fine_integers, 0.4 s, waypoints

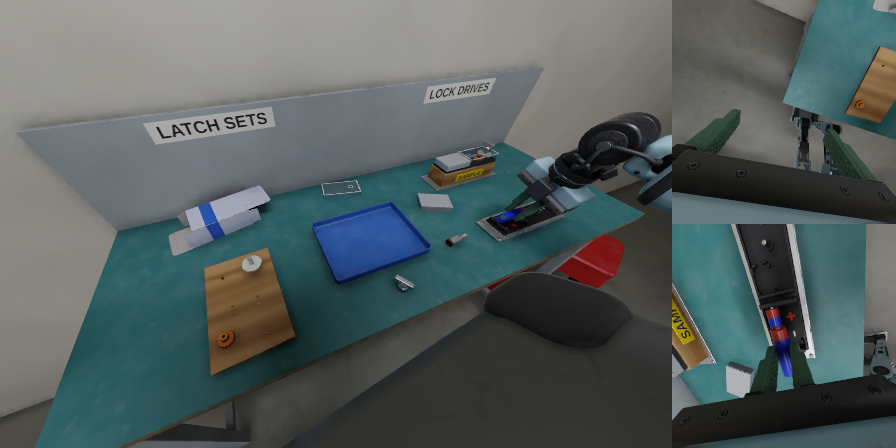R 356 -604 66, 25 -2 -97, -96 11 -25, 17. L 403 338 274, 0 0 -100, 0 -100 0, 110. Base. Head -28 46. Camera 205 -38 430, 62 -32 -72, -46 -89 0
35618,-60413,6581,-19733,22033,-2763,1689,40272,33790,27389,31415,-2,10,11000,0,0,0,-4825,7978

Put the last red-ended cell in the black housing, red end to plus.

35151,-61998,5392,-19791,22004,-2775,900,40285,33806,27385,31417,0,2,11000,-12,-7,-1,-4820,7979
